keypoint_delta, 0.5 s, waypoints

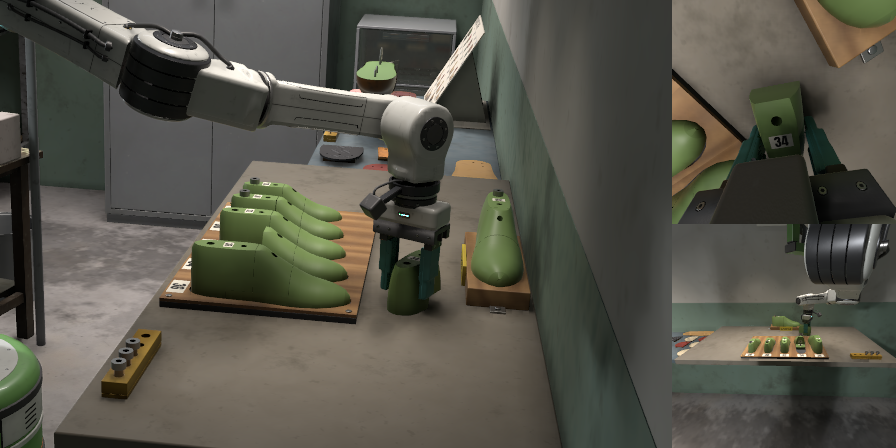R 128 530 1390, 1 100 0, 85 0 -52, 50. Base. Camera 566, 2 31 95, 100 -5 0

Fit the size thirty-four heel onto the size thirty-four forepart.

R481461507513500496486500501 B500500500
